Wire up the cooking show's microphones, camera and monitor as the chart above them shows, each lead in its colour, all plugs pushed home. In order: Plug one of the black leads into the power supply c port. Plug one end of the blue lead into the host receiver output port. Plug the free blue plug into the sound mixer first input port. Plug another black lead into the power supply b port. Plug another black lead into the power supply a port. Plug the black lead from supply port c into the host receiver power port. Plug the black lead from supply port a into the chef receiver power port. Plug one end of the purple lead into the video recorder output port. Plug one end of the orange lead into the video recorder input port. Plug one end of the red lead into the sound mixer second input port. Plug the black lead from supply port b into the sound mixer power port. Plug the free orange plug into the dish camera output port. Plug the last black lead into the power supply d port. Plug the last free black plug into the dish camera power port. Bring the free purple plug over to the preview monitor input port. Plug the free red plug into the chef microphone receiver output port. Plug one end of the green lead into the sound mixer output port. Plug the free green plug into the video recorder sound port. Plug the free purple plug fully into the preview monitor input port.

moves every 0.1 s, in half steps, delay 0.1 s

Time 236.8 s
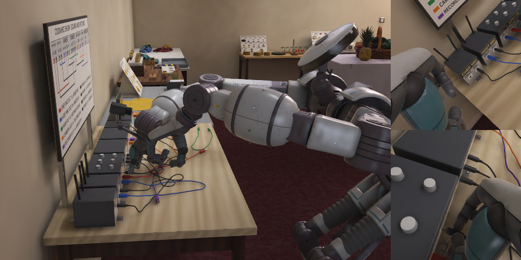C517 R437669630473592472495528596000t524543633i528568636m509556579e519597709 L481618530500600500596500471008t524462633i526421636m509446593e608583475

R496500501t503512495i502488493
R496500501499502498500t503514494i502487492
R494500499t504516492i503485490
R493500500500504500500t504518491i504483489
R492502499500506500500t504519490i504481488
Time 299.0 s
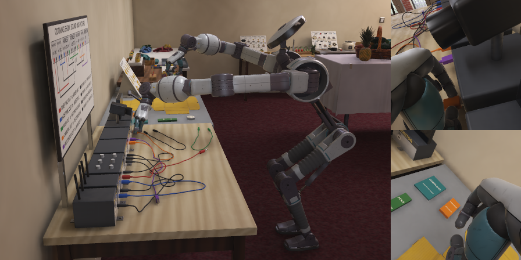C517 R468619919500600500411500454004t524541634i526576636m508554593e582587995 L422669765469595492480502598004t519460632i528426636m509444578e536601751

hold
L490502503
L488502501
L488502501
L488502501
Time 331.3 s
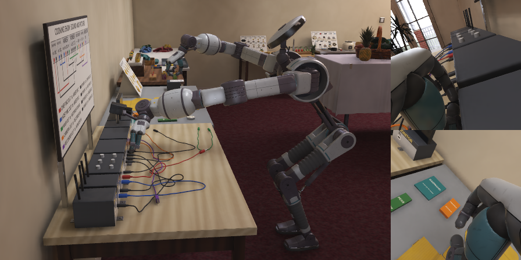C517 R468619919500600500411500455004t524541634i526576636m508554593e582586995 L429667689479590461482536592000t523457633i528432636m509444578e548605725

L506500501
L506500501
L504498502t505483491i503517489
Lt505482490i503518488
Lt505481489i504518487
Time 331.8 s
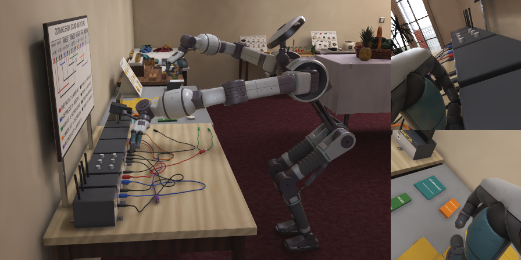C517 R467619919500600500411500455004t524541634i526576636m508554593e582586995 L429667689479590461482536592000t524457633i528432636m509444578e548605723

hold
Lt503486493i502513492
Lt501496498i501504498
Lt500501500i501500500
Li500499500
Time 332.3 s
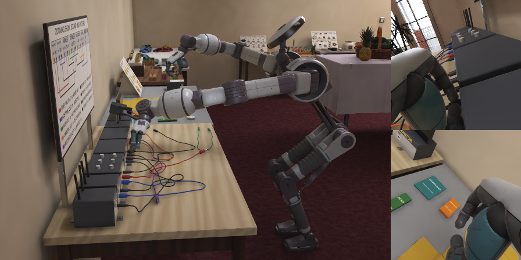C517 R467619919500600500411500455004t524541634i526576636m508554593e582586995 L430667689480590461482536592000t525457633i527432636m509444578e548605724

Lt500501500i500499500
Lt500501500i500498500
Lt500504500i500496500
Lt500506500i499492500m500501505
Lt500504500i499493499m500502509
Lt500501500m500502509
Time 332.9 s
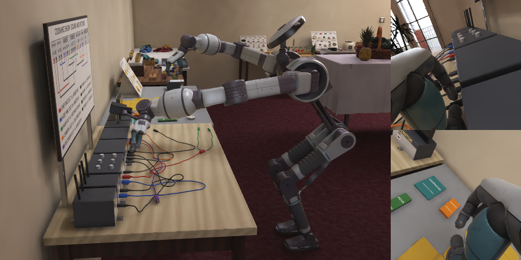C517 R467619919500600500411500455004t524541634i526576636m508554593e582586995 L430667689479590461482536592005t525462633i527427636m509444579e548605723

Lt500498500m500501508
Lt500497500m500500506
hold
hold
L505484506t499503500i499498500m500500501
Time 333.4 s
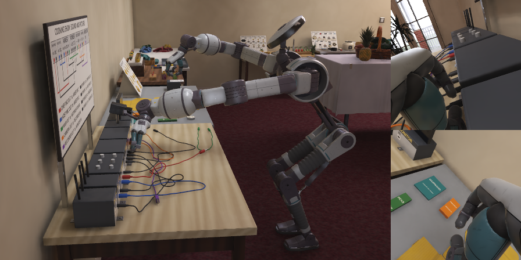C517 R467619919500600500411500455004t524541634i526576636m508554593e582586995 L430667689479590461482536592006t525461633i527423635m509446592e548605723

L511466512t500505500i499495500e508472487
L524448520i499496500e516460474
L534440527500502500500e525458462
L539442543503508500500t500501500e535458453
L536448563506516501500e539458452
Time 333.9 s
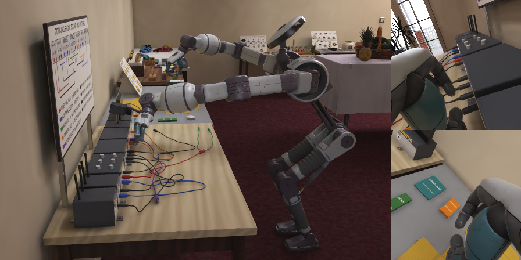C517 R467620919500600500411500455004t524541634i526576636m508554593e582587995 L434658693479589461483536592012t524465633i526418635m509446593e552598718

L533464583510524500500e540468453
L527476594513530501500e535478460
L521488601513532501500e531482468
L521494601513532501500e527486473
L520498602514534499500e524494475
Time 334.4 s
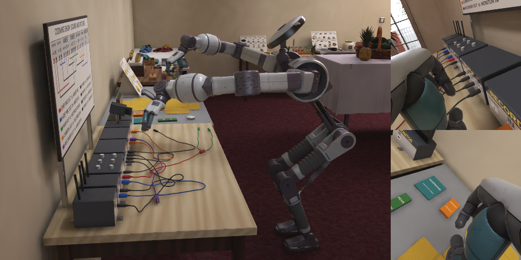C517 R467619919500600500411500455004t524541634i526576636m508554593e582587995 L442649715470591473502529596012t524465633i526418635m509446593e561590707

L521498601514534499500e519492481
L521502604514534499500
L520498602514534499500
L521506601515534497500e507500493
L517500601515534497500
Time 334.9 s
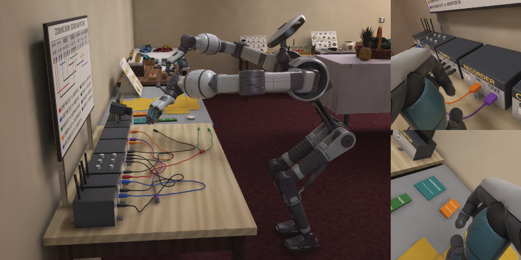C517 R468619919500600500411500455004t524541634i526576636m508554593e582586995 L447649742465593492530519593012t524465633i526418635m509446593e566589702

L518502603514534495500
L520510602514532495500e497504502
L517522599512532496500e494510505
L517534594511530495500e492514506
L513542582511528495500e490522507
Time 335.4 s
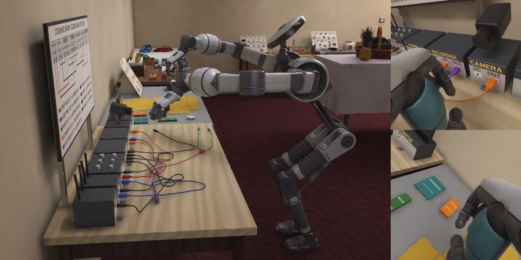C517 R467619919500600500411500455004t524541634i526576636m508554593e582587995 L452651768468594512556508582012t524465633i526418635m509446593e566589702

L511542569509522496500e490522507
L508538549508516497500e494516505
L505526534506512498500e495514504
L503512518e498508501
hold
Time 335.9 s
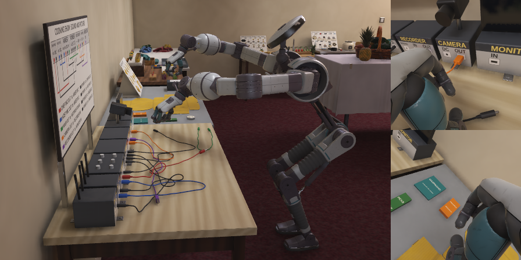C517 R467619919500600500411500455004t524541634i526576636m508554593e582586995 L455660785475594523570501571012t524465633i526418635m509446593e563593705

hold
hold
L490512510500504500500
L481526521500506500500
L472538530500508500500
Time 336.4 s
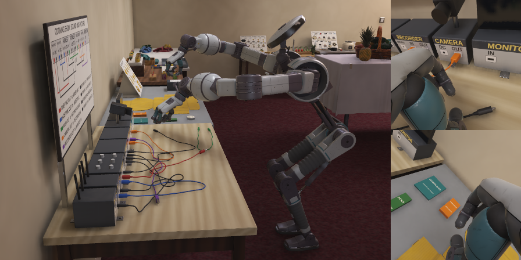C517 R467619919500600500411500455004t524541634i526576636m508554593e582586995 L455661786475594524571501570012t524465633i526418635m509446593e563594705

L469540532500508500500
L472542530500508500500e476516528
L478540524500506500500
L488536514
L495532506
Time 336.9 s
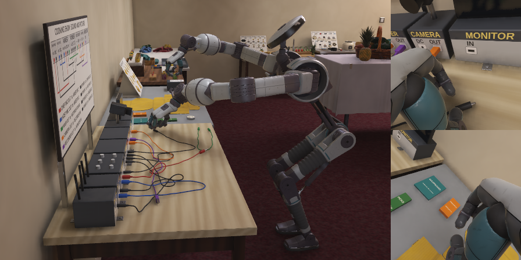C517 R467619919500600501411500455004t524541634i526576636m508554593e582586995 L448671794478594525576500565012t524465633i526418635m509446593e556599712

L498528501
L500522500
hold
hold
L500508500
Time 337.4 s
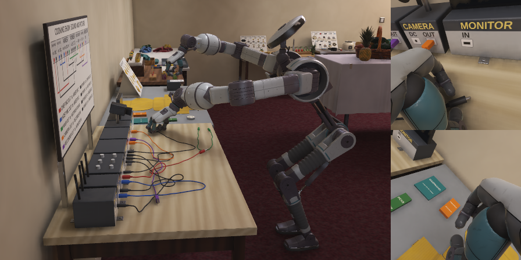C517 R468619919500600500411500455004t524541634i526576636m508554593e582586995 L447677794478594526576500565012t525465632i526419635m509446593e556603713

Lt499501501
Lt499499501i500501500
Lt499496501i500504501
hold
Li501505500
Lt500498500i501505500
Li501505500
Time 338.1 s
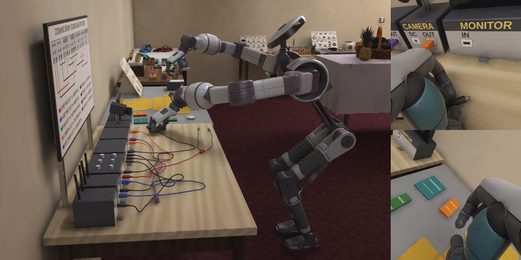C517 R468619919500600500411500455004t524541634i526576636m508554593e582586995 L448677795478594526576500565006t524462633i527424635m509446593e556603713

Lt500498500i501505500
Lt499497501i500505500
Li500505500
Lt499496501i500505500
Lt500498499i501503498
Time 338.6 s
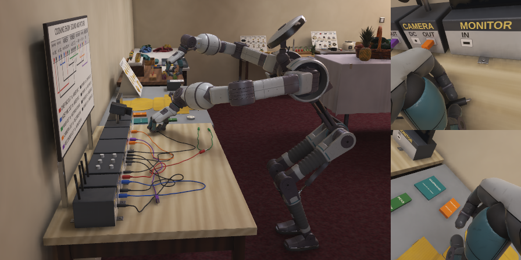C517 R468619919500600500411500455004t524541634i526576636m508554593e582586995 L448677795478594526576500565000t524459633i527431636m509446593e555603713

Lt501490496i502509494m500500497
Lt502483491i503515489m500501496
Lt502482491i503517489
Lt502481491i503518490m500500496
L499500498m500500496
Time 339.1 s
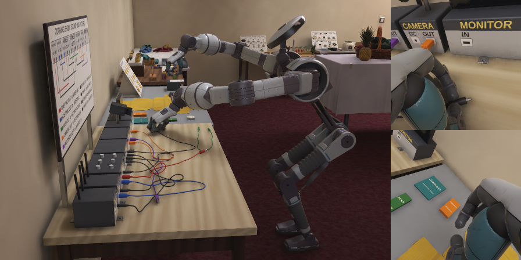C517 R468619919500600500411500455004t524541634i526576636m508554593e582586995 L448677795478594526576500565000t525457632i529433634m509447589e555603713

L499490498m500500496e500488500
L500478500m500500496e502482499
L501464502500502500500t502484492i503514491m500500496e505480494
L500454500t502488495i502511494m500500496e505480494
L502454499t501492496i501507496m500500496e505478494
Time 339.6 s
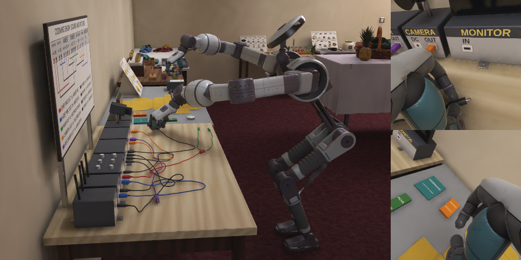C517 R467619919500600500411500455004t524541634i526576636m508554593e582586995 L447672795478594526576500565000t524457633i528433635m509446582e556600713

L500468500m500499497e502482499
hold
Lm500498499
hold
hold
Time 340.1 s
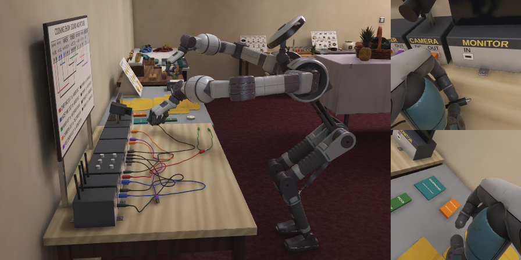C517 R467619919500600500411500455004t524541634i526576636m508554593e582587995 L447666795478594526576500565000t524458633i527433635m509445578e556597712

hold
L499480491502494499500
L497458482503488498500
L493434470504480499500t502490496i502509495e506470495
L493426463506474498500t502491496i502508496e503466500
L490432455506468498500i502509495e503468500
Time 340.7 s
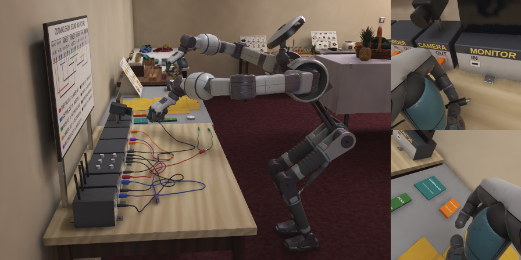C517 R467619919500600500411500455004t524541634i526576636m508554593e582586995 L447659791477594526571498570000t524458633i527433635m509444578e557594711

L489452451506464495500t502488494i502510494e501480502
L487472448508462497500t502486493i502512492e500488503
L488486447506462498500t502484492i502514491e498494504
L490496445506462498500t502482491i501516490e496498505
L490500448506464498500t502484492i500514492
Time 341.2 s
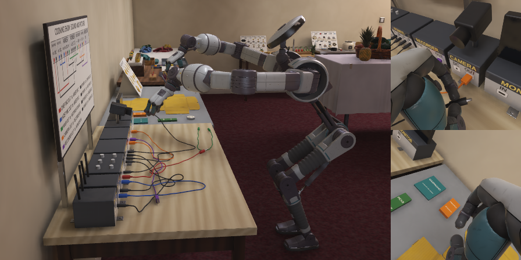C517 R467619919500600500411500455004t524541634i526576636m508554593e582586995 L444647778470592524546491589000t525457633i530433635m509444578e558589711

L487502448507464500500t503483491i502516491
L488508447506462501500t504481490i503517489
L488518447506462501500
L488530449507464503500i504517489e491512509
L491548454507466503500
